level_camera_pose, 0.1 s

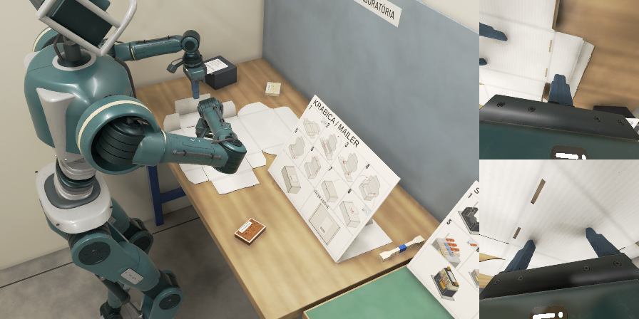R -68 1118 1383, 9 95 28, -95 0 30, 100. L -150 1027 1564, 4 100 -6, -38 7 92, 0. Base. Camera 1136, 1 65 76, 100 -1 0
R483780596509595528405500530100 L463757641504600494462507592000 B500500500

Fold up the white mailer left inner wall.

R483774595515595526409503542062 L465757636513599496474507596040
